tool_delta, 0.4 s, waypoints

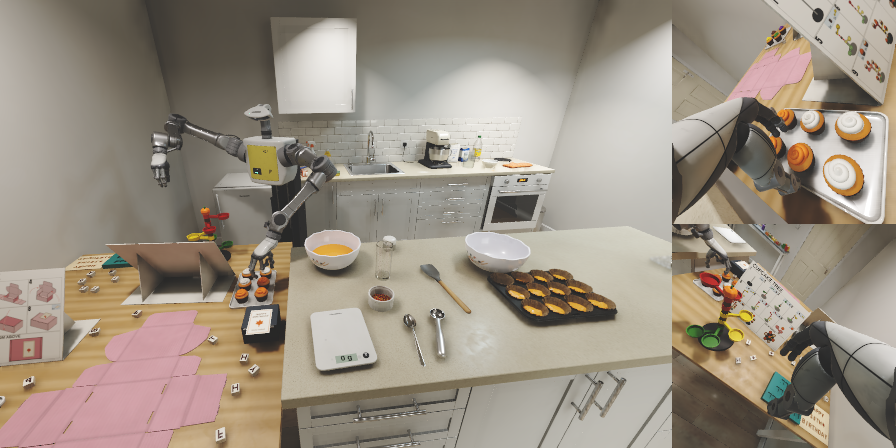R -911 401 1454, 0 100 0, 20 0 -98, 74, tips 11 6 134, 26 95 135, 7 96 135, -11 44 71. L -327 686 1036, 0 100 0, 59 0 80, 73, tips 11 -6 134, 26 -95 135, 7 -95 135, -11 -44 71. Base. Camera 779, 0 41 91, 100 1 0

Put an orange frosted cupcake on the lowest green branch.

R500500500500500500501t500500500i500500500m500500500r500500500 L501492562500500500490t501495500i500505500m500505500r500500500 B500500500
